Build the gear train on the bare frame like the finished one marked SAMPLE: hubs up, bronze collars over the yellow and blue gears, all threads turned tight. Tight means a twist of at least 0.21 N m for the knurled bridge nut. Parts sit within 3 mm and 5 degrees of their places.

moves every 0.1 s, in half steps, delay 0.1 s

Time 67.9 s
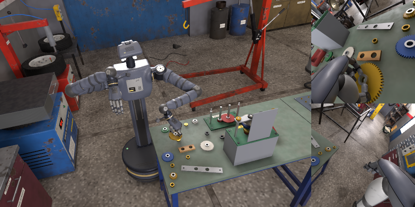C536 R421702523500600500521500402096t515488623i521606624m504606625r487607622l472604602e340683553 L509788541500600501420500560013t517472607i518435608m506455562r490457556l478459551e551738604

L600452511498494500500e544458569
L599454515500492500500
L600454519500492500500
L600456521500492500500
L601458525500492498500
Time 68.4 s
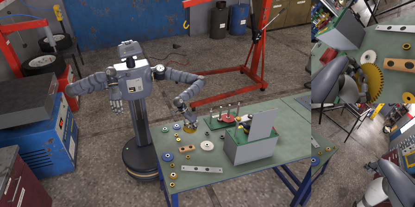C536 R421702523500600500522500402096t515488623i521606624m504606625r487607622l472604602e340683553 L536776545500600500417499555012t517472607i518435608m506455562r490457556l478459551e562728622

L598460530500492498500
L596462532500492500500
L597462536498492500500
L597464540498492500500
L596464544500492500500
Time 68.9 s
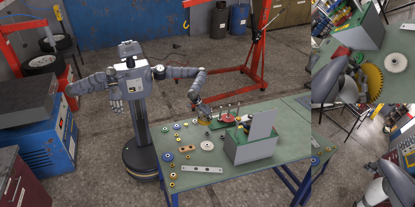C536 R421702523500600500521500402096t515488623i521606624m504606625r487607622l472604602e340683553 L563767553500600500413500549012t517472607i518435608m506455562r490457556l478459551e566720641

L593466547500494498500
L591468549500494498500
L590472556500492500500
L589472558500492500500
L588474562500494498500
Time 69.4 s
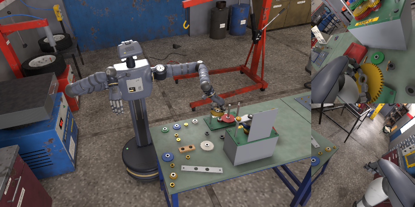C536 R421702523500600500521500402096t515488623i521606624m504606625r487607622l472604602e340683553 L588760567499600500410499543012t517472607i518435608m506455562r490457556l478459551e566714658

L584480565500496498500
L582486567500496500500e489490549
L576496565500496500500
L564504559498496498500
L540512539
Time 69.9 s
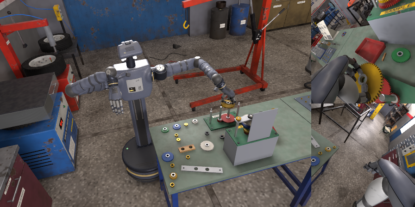C536 R421702524500600500521500402096t515488623i521606624m504606625r487607622l472604602e340683553 L610757584500600500408499539012t517472607i518435608m506455562r490457556l478459551e563710671

L518514521
L503508506
hold
L498496500
hold
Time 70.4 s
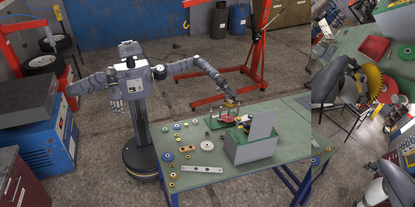C536 R421702523500600500521500402096t515488623i521606624m504606625r487607622l472604602e340683553 L615761588500600500408500539012t517472607i518435608m506455562r490457556l478459551e562708674

hold
hold
L496494499
hold
L496494501500500502500
hold
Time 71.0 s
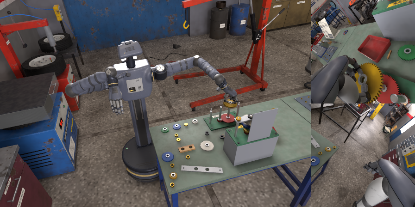C536 R421702524500600500521500402096t515488623i521606624m504606625r487607622l472604602e340683553 L614761588500600500408500539012t517472607i518435608m506455562r490457556l478459551e562708674

L498494500500500500500
hold
L498496500500500498500
L498500500501500496500
L498504502
L498506500
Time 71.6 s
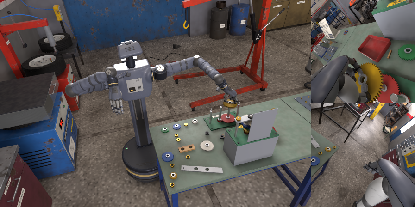C536 R421702524500600500521500402096t515488623i521606624m504606625r487607622l472604602e340683553 L614761588501600500408501539012t517472607i518435608m506455562r490457556l478459551e562708674

L498506502
L498506500
L498506500
L498504500
L498502500
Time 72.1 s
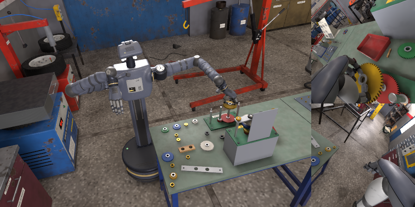C536 R421702524500600500521500402096t515488623i521606624m504606625r487607622l472604602e340683553 L614764589501600501408501539012t517472607i518435608m506455562r490457556l478459551e562708674

hold
hold
hold
L498506500
L498518502498500500500
L498524502491500504500
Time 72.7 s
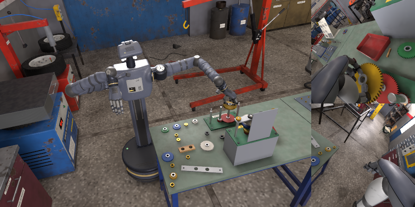C536 R421702524500600500521500402096t515488623i521606624m504606625r487607622l472604602e340683553 L614766588501600501408501539012t517472607i518435608m506455562r490457556l478459551e562708673

L500524502483500507500
L499524504479500508500
L499520504477500509500
L498518502477500509500
L500518502477500509500
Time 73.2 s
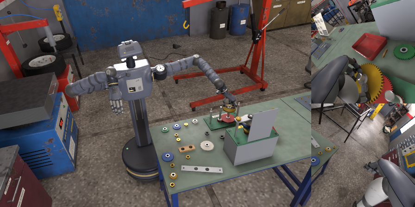C536 R421702524500600500521500402096t515488623i521606624m504606625r487607622l472604602e340683553 L614773588495599486408501539012t517472607i518435608m506455562r490457556l478459551e561707676

L498518502478500510500
L498520502480500510500
L498522502479500508500
L498526502479500508500
L498538502485500507500t505476487i505524484
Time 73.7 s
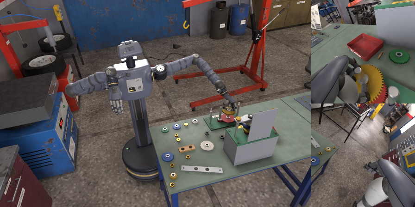C536 R421702524500600500521500402096t515488623i521606624m504606625r487607622l472604602e340683553 L614780588487593466408501538012t516472607i518435609m506455562r490457556l478459551e560707679

L498548500491500504500
L500546500
L498536500
L498522500
L498512500
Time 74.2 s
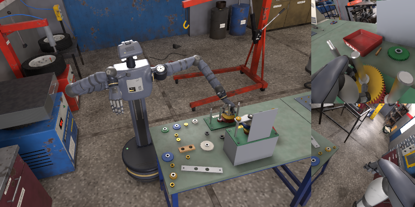C536 R421702524500600500521500402096t515488623i521606624m504606625r487607622l472604602e340683553 L614791588484590459408501538012t517472608i517435609m506455562r490457556l478459551e561709675

hold
L498498500
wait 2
L498500498t502487494i503513493
Lt500501500i500501500
L498498498t500502500i500499500
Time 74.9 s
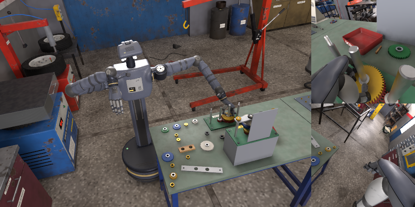C536 R421702524500600500522500402096t515488623i521606624m504606625r487607622l472604602e340683553 L614793588484590459408501538012t517472607i518435609m506455562r490457556l478459551e562709674

L498496498t499503500i499497500
Lt499504500i499496500
L500496500t499506500i499493499m500501503r500501502l500501501
L500488502t500503499m500502507r500503503l501502505
L500472502i500497499m500502507r500501505l500501504
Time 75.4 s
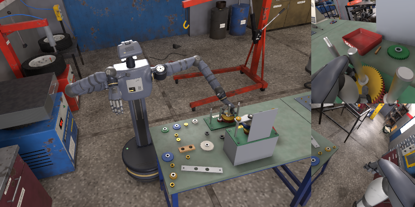C536 R421702524500600500521500402096t515488623i521606624m504606625r487607622l472604602e340683553 L614792588484590459408501539021t516478607i517429609m506455564r490458557l478459551e562709674

L500444500m500501507r500501503l501502504e489492527
L500418500i500501500m500500505r500499505l500501504e485494536
L498400500m500500504r500501505l501501504
L493398497r500501505l500499503
L475414474l500500502
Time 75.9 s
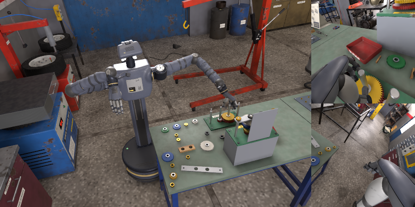C536 R421702524500600500521500402096t515488623i521606624m504606625r487607622l472604602e340683553 L614773588484590459408501538021t517478606i517428608m506457573r490459564l479461558e558707681

L451436448l500500501
L435464429
L428484422500502500500
L425498419
L423504419
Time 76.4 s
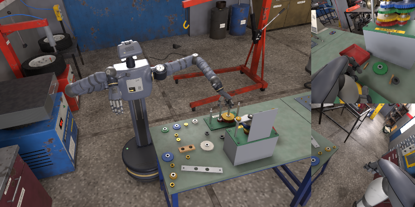C536 R421702524500600500521500402096t515488623i521606624m504606625r487607622l472604602e340683553 L599761572484590459408501539021t517478606i517428608m506457574r490460566l478461559e559707679

L424508421500502500500
L424510421500504500500
L425514421
L425516421498504502500
L425518421
